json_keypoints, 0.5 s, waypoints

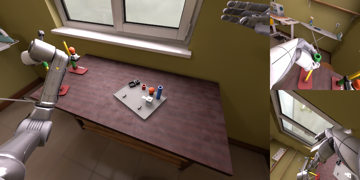R 536 -238 541, 12 99 8, 99 -12 -2, 104, tips 9 -10 133, 25 112 135, 7 113 135, -11 113 131. L 672 596 269, 72 27 -63, 35 -94 0, 22, tips 15 -32 134, 26 -69 136, 7 -70 135, -11 -47 60. Base. Camera 135 7 622, 69 7 -72, 9 -100 0
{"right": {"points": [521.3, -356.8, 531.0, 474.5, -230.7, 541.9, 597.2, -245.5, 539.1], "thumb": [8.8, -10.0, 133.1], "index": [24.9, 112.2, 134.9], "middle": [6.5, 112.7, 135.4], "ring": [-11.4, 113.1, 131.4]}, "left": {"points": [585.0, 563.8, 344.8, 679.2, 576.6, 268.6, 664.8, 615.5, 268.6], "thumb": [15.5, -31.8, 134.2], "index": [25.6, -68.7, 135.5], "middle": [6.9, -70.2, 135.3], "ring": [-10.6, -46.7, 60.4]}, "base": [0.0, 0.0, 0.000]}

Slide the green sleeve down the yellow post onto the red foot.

{"right": {"points": [521.3, -357.0, 531.0, 474.5, -230.8, 541.8, 597.3, -245.7, 539.2]}, "left": {"points": [585.0, 563.5, 218.1, 676.7, 583.2, 142.0, 667.4, 608.4, 142.0], "thumb": [14.5, -43.9, 131.2], "index": [24.7, -62.4, 133.7], "middle": [6.5, -64.5, 133.6], "ring": [-10.6, -46.0, 60.7]}}
